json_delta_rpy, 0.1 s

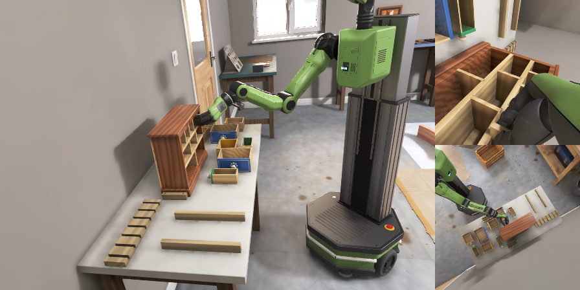R 763 -263 219, 62 -66 -42, 67 72 -15, 2, tips 17 33 126, 23 51 126, 2 49 125, -13 48 121. Base. Camera 1277 841 663, -43 -80 -42, -85 51 -11

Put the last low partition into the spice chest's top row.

{"arm": {"grip": 0.05, "thumb": {"thumb_x": -0.5, "thumb_y": -1.8, "thumb_z": 0.2}, "index": {"index_x": 1.3, "index_y": 1.0, "index_z": 0.1}, "middle": {"middle_x": 0.0, "middle_y": 1.9, "middle_z": 0.1}, "ring": {"ring_x": 0.1, "ring_y": 1.0, "ring_z": -0.2}}}
